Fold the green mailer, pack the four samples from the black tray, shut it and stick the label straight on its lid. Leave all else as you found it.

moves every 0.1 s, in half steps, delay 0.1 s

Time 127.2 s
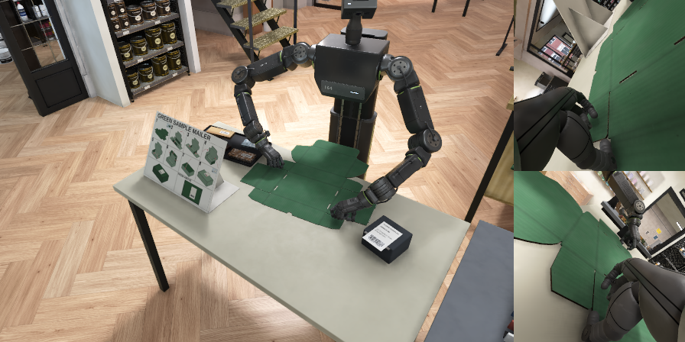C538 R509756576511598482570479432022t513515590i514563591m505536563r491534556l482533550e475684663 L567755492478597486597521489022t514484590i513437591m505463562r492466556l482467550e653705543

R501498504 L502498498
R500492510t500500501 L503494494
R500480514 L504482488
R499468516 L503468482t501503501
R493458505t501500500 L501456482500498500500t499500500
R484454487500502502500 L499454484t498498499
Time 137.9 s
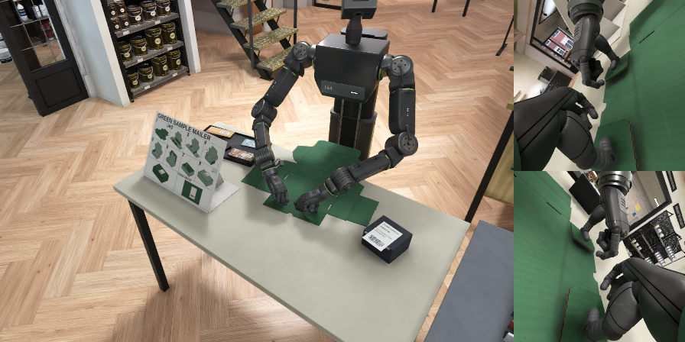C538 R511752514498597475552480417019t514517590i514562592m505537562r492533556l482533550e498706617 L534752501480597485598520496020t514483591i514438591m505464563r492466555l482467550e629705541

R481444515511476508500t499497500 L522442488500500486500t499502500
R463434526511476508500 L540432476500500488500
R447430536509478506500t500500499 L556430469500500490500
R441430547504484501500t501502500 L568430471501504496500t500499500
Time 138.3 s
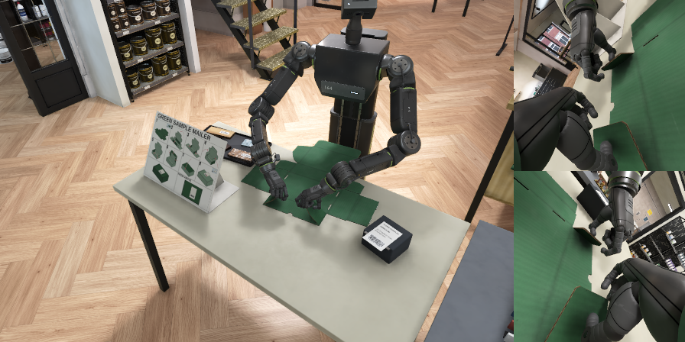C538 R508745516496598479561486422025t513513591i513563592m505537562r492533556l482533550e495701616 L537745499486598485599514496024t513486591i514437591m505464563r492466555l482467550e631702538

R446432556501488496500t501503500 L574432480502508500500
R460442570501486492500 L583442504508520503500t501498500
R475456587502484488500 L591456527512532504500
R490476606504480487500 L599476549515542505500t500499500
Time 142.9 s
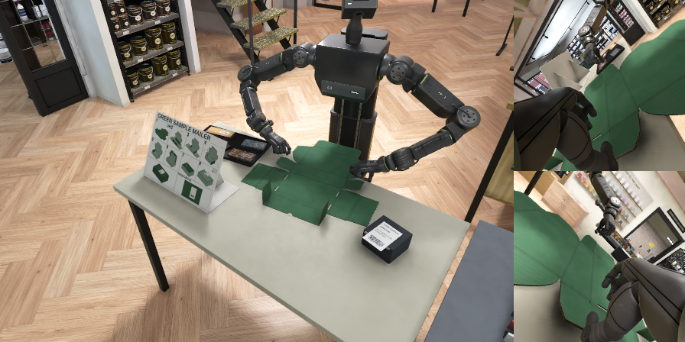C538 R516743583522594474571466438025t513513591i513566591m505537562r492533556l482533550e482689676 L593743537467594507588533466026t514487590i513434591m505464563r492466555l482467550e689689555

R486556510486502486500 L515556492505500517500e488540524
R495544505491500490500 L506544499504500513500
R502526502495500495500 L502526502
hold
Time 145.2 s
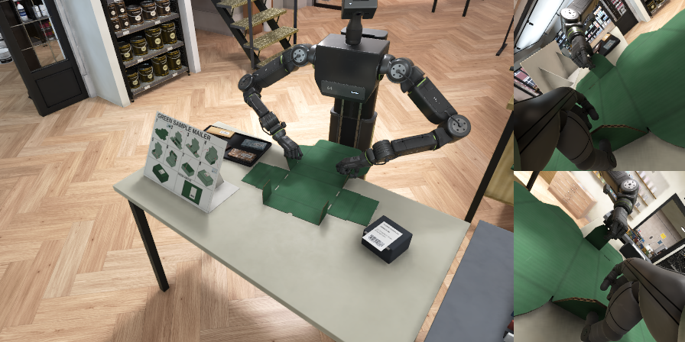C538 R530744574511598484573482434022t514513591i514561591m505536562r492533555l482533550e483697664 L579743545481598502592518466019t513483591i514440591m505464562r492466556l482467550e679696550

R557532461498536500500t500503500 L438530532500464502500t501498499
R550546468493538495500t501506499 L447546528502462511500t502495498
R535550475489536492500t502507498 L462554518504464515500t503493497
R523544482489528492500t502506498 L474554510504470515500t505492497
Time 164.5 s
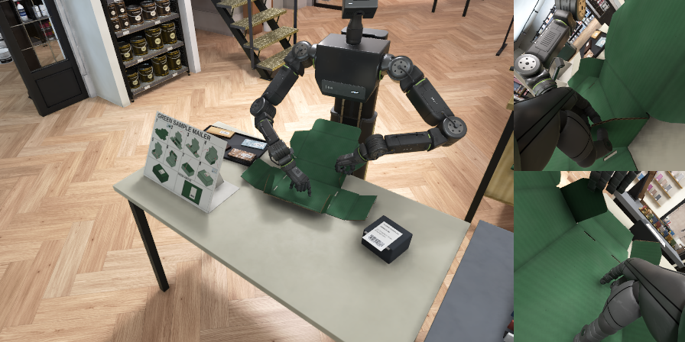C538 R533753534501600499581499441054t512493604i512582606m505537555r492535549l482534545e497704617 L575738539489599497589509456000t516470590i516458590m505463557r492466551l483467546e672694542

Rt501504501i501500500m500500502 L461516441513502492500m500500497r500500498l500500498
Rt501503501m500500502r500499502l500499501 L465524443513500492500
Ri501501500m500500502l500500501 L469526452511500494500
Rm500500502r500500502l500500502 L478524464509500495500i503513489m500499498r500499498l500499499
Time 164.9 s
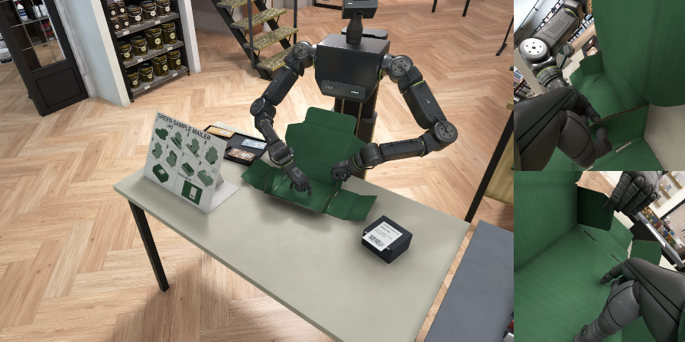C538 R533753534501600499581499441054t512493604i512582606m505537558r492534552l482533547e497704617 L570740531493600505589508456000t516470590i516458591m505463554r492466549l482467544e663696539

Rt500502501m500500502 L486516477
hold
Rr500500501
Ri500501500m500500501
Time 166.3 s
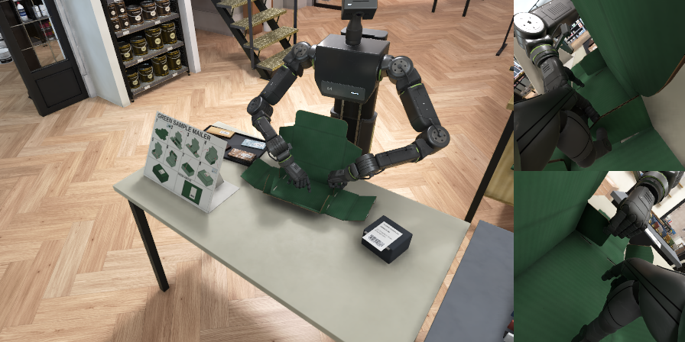C538 R531746534500600500581499441060t513490603i513589604m505536562r492534555l482533550e493702618 L566744525496599511589509456000t515469590i516458591m505462553r491465547l482465543e655698537

R426424508484504473500 L495514493502500498500
R402442504476504462500 L497510495
R388456504471506453500 Li503514488r500499500
R384464503470506450500
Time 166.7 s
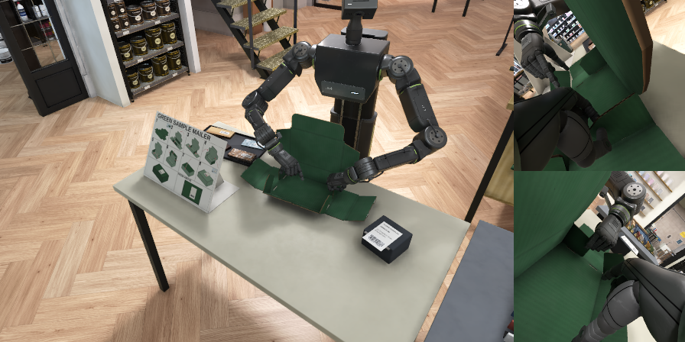C538 R522733535512599492579486441061t513489603i513589604m505536562r492534555l482533550e488698624 L565746524497599513589509456000t515469590i516458591m505462553r491465547l482465543e653698537

R390470502469506452500
R411478501476506462500
R435486501482506473500
R463492502489504484500
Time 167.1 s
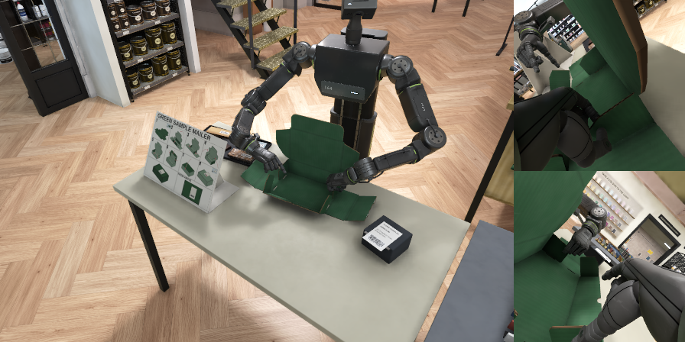C538 R505727535536590477570457443061t513489603i513589604m505536562r492534555l482533550e487700629 L565746524497599513589508456000t515469590i516458591m505462553r491464547l482465543e653698537

hold
hold
Lt501486493i503515487
R500500500
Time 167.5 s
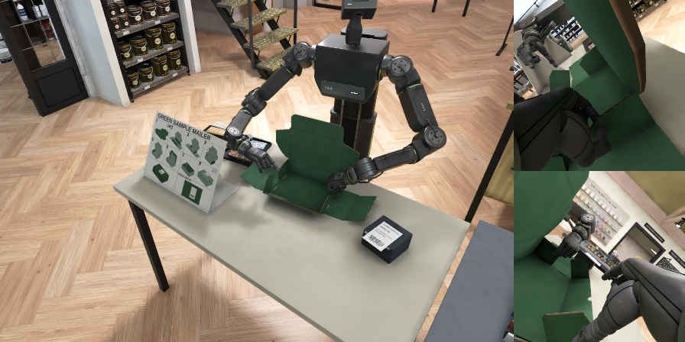C538 R501726535542586471566449444061t513489603i513589604m505536562r492534555l482533550e487700629 L565746524497599513589508456000t515469590i516458591m505462553r491464547l482465543e653698537

hold
hold
L500504502
L500508502
L500510502
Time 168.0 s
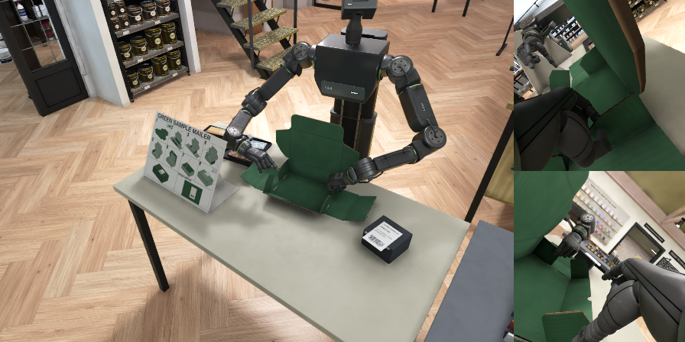C538 R500726535542586471566450444061t513489603i513589604m505536562r492534555l482533550e487700629 L565746524497599512589508456000t515470590i517458591m505462553r491464547l482465543e653698537

L502512502
hold
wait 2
Rt505504501i500502499m500500501
Rt529521501i502507497m499501515r500497506l500500501
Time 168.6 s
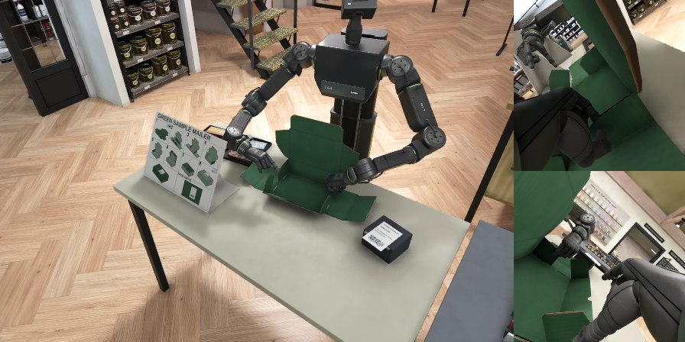C538 R500726535542586471566450444061t513489603i513589604m505536562r492534555l482533550e487700629 L565746524497599512589508456000t515470589i517458590m505462553r491464547l482465543e653699537

Rt548547490i506520489m498528540r498508530l499501516
Rt545569473i508525483m498572535r494544545l493520534
Rt514576461i508523482m499589508r493582526l485555530
Rt489557467m500568485r495581498l485565509
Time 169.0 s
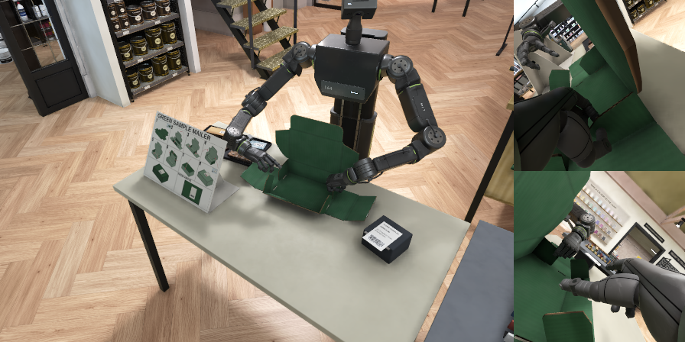C538 R500726535542586471566450444041t566541589i519611591m503579607r489553596l481540576e487700629 L565746524497599512589508456000t515470589i517458590m505462553r491464547l482465543e653699537

hold
Rt486513492i500502497m501509492
Rt494505497i500501498m500503497r500505495l500507494
R502512500t496503498l500504496 L502512502t502486494
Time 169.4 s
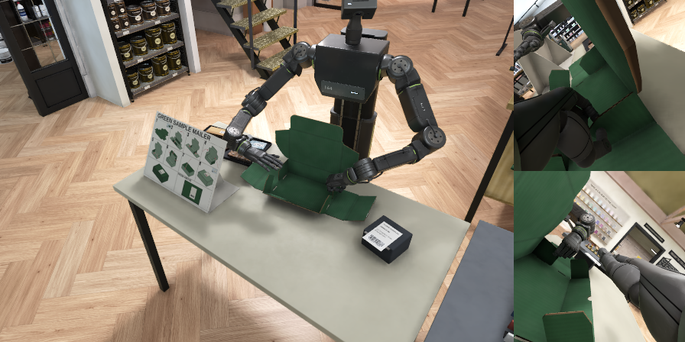C538 R500726535542586471566449444026t549585563i522620582m504628586r485621583l467599576e487700629 L565746524497599512589508456000t515470589i517458590m505462553r491464547l482465543e653699537

R502530500 L502514502
R500558500t499500500l499503498
R498582500500500498500
R498588500t500500501 L504514501
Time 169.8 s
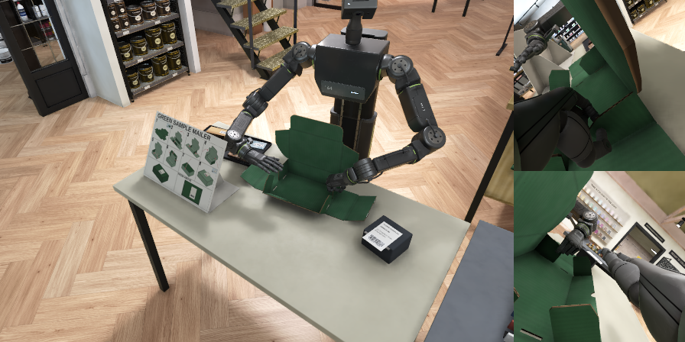C538 R500731535542586471566449444025t546587562i522621581m503629586r485622582l467603572e488701628 L565746524497599512589508456000t515470589i517458590m505462553r491464547l482465543e652699537

R500580500
R502564502498500500500l500501499
R503552505
R508538512498498500500e508506499
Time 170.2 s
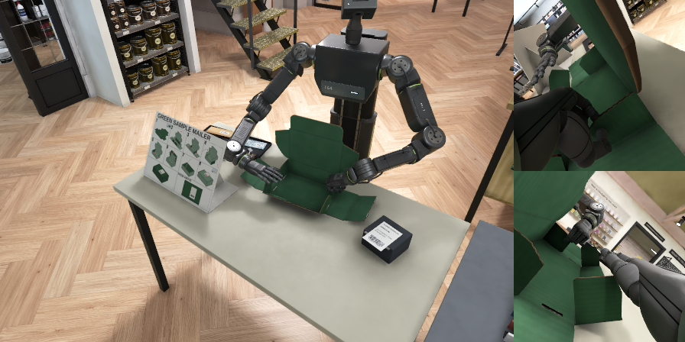C538 R500744535543585471565448444025t547587563i522621581m503629586r485622582l466604571e493705625 L565746524497599512589508456000t515470589i517458590m505462553r491464547l482465543e652699537

R515524519498496500500t501500500
R518514527498496498500
R521510532498494498500l500500499
R523510532499494496500
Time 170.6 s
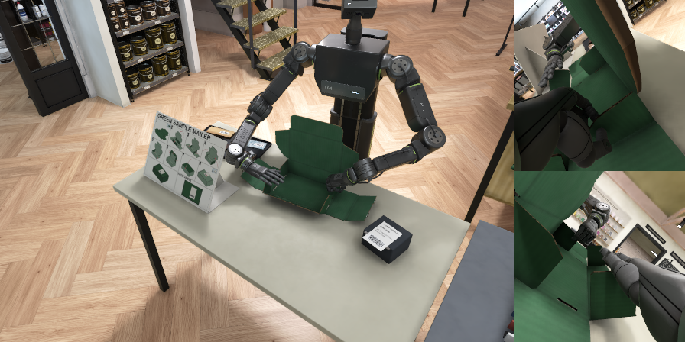C538 R502748538544585471566447446025t548587563i522621581m503629586r485622582l466604571e494706626 L565746524497599512589508456000t515470589i517458590m505462553r491464547l482465543e652699537

R523512532499494496500
R525514533499494496500t499500500l500501499
R523516534499492494500r500498502
R525518535501492494500l500501499e501508520
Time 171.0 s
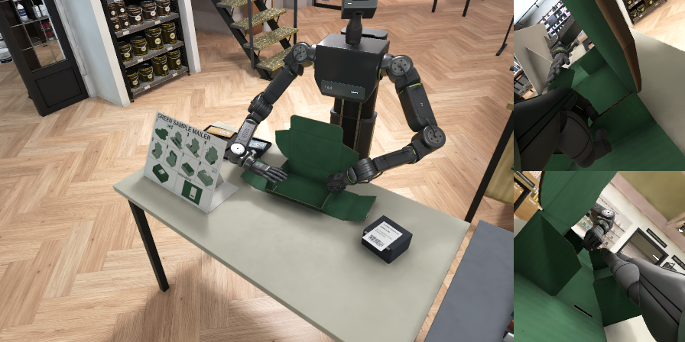C538 R506749543547584471566445449025t547587563i522621581m503629585r485623581l467603572e494708631 L565746524497599512589508456000t515470589i517458590m505462553r491464547l482465543e652699537

R523518532501490492500r500498501e495502517
R523520532503490492500r500500499l500500499e493498515 Lt502487495i503515487
R523522532503490492500l500499501
R521522530505490493500r500500499l500499501
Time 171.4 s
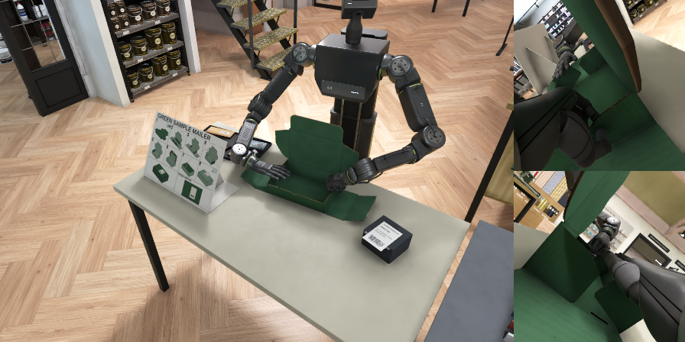C538 R509751548551582473567443453025t546587563i522621581m503629585r485621582l466606568e493709635 L565746524497599512589508456000t515470589i517458590m505462553r491464547l482465543e652699537

R518522523505492493500r500501500l500498502 L504514501
R513518516507494493500l499497503e498498498
Rt501500500
R505514505t502499500l498497503
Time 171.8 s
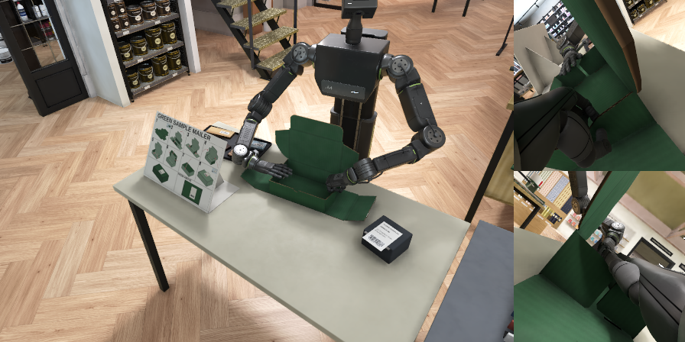C538 R512752552554580475567441455024t544588562i522621581m503629585r485622581l468605569e493709636 L565747524497599512589508456000t515470589i517458590m505462553r491464547l482465543e652699537

Rt504499500l497497502
Rl497497502
Rt506498501l497496502
Rl497497502
R502514500t503498501l497498501
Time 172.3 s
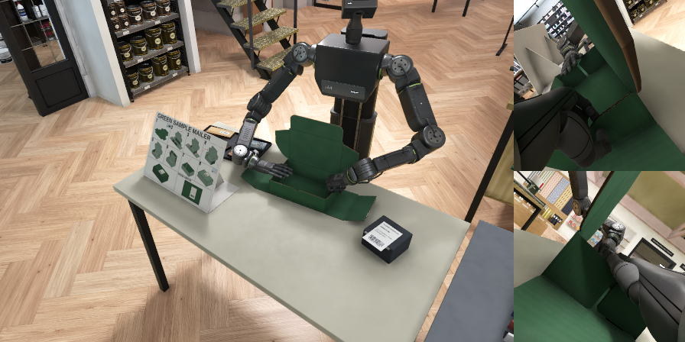C538 R512752552555580476567441456023t544589562i522621581m503629585r485622582l467605570e493709636 L565747524497599512589508456000t515470589i517458590m505462553r491464547l482465543e652699537

R504516501t503497502l498498500 L504514501
R504518501t504497503r500498502l499497502
R504520501
Rt505497503r500498501
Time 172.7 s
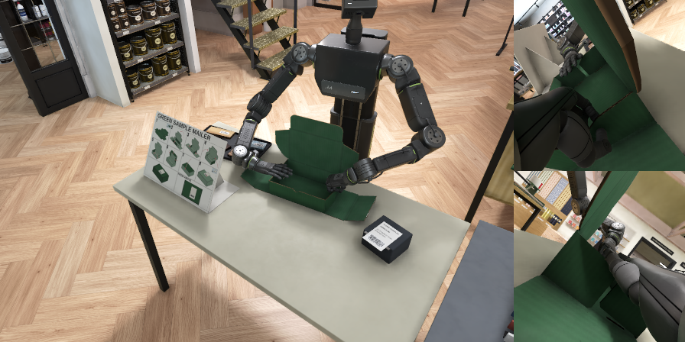C538 R512752552555580477567441455023t544589560i522621581m503629585r485622582l465603570e493709636 L565747524497599512589508456000t515470589i517458590m505462553r491464547l482465543e652699537

Rt506496503r500501498
Rl500499502 L504516501
Rt505495505r500500499
Rt505494506l501498503
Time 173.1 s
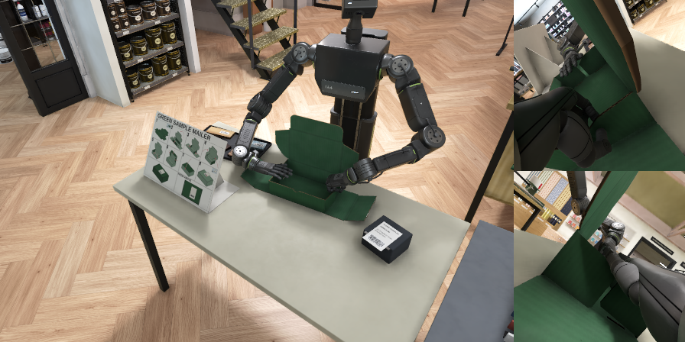C538 R512753552555580477567441455023t546589559i522621581m503629585r485621582l465602570e493709635 L565747524497599512589508456000t515470589i517458590m505462553r491464547l482465543e652699537

R504518503r499500500l500498504
Rr500500501 L500502498t503487496i503514487
R504522503t505494506l500497504 L500504500t501494499i501508495
Rr500501500l499497504 L502510500t500501500i500501500
Rt505494506r500501500l499497504 L504514503i500499500
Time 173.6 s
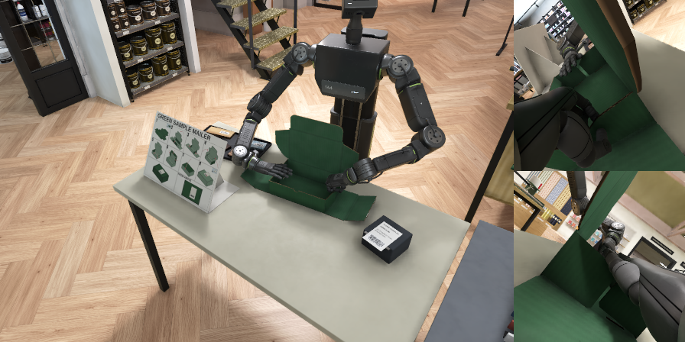C538 R512752552555580477567441455024t545589561i522621581m503629585r485621582l467605569e493709635 L565746524497599512589508456000t515470590i517458590m505462553r491464547l482465543e652699537

Rl499497504 Lt500502500i500498500
Rt506494506r500501499 Lt500503500i500497500
Rt507494506r500500499l498496505 Lt500504500i500496500
Rr500499500l498496505 L502506500t499509502i498488501m500500503r500500501l500502502
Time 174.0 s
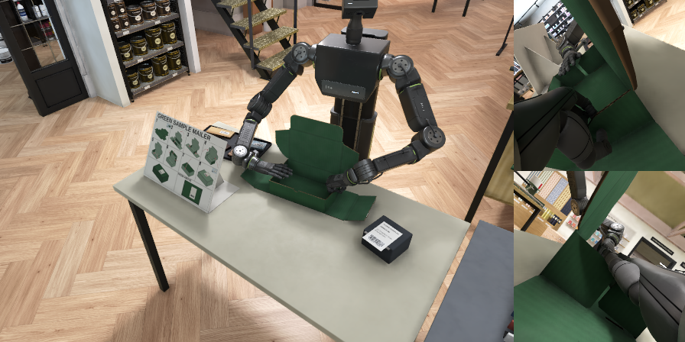C538 R512752552555580477567441455024t544588562i522621581m503629585r485623581l467605570e493708635 L565748524497599512589508456000t515472589i517456590m505462552r491464547l482465543e652699537

R503522505t505494507r500499500l498495506 Lt500506502m500501505r500502505l500501504
Rt505493507r500500501 Lt500503501i498492502m500502510r500501504
Li499496501m500503511r500502506l501500503
Rl498495505 Lm500500513l500500503
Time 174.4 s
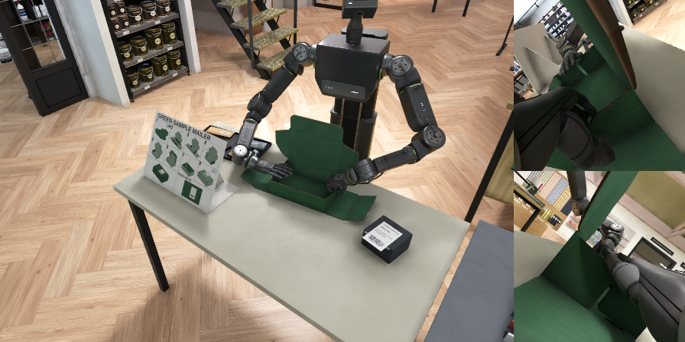C538 R512752552555580477567441455024t546588562i522621581m503629585r485622581l467604571e493708636 L565747524496599512589509456012t514478591i515445591m505463554r491465551l482467546e652699537

Rr500499500 L500508502m500498512r500501504
L500502502t499506500i499494500m500497511r500500502
Rt508494504 L497496504t499507500i499494500m499496511l501500501
Rl497497503 L497482504m499497510
